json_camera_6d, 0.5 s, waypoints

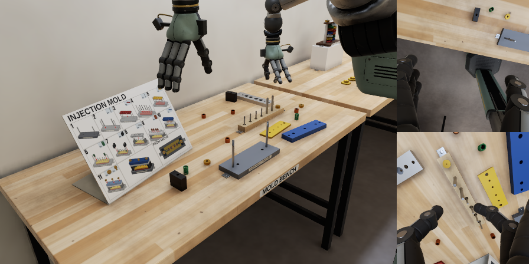R 325 -237 1488, 7 92 39, 35 34 -87, 46, tips 0 -40 145, 23 99 132, 0 24 147, -23 99 132. L -22 -138 819, 4 89 45, 62 -37 69, 126, tips 0 76 145, 23 -74 147, 0 -74 147, -23 -74 147. Base. Camera 655, -4 -89 -45
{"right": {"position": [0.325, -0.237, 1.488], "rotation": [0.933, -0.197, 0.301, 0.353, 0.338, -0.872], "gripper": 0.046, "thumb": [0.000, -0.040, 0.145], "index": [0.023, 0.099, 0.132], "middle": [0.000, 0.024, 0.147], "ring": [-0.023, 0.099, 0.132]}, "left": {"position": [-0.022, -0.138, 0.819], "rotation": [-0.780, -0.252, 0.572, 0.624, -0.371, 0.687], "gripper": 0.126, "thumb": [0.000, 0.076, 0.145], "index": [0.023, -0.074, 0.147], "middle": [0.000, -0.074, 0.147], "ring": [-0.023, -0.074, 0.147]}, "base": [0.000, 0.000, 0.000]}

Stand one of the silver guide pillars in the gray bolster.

{"right": {"position": [0.335, -0.194, 1.528], "rotation": [0.894, -0.226, 0.387, 0.443, 0.316, -0.839], "gripper": 0.025, "thumb": [0.000, -0.026, 0.143], "index": [0.023, 0.102, 0.130], "middle": [0.000, 0.012, 0.144], "ring": [-0.023, 0.102, 0.130]}, "left": {"position": [-0.022, -0.138, 0.819], "rotation": [-0.780, -0.252, 0.572, 0.624, -0.372, 0.687], "gripper": 0.126, "thumb": [0.000, 0.076, 0.145], "index": [0.023, -0.074, 0.147], "middle": [0.000, -0.074, 0.147], "ring": [-0.023, -0.074, 0.147]}, "base": [0.000, 0.000, 0.000]}
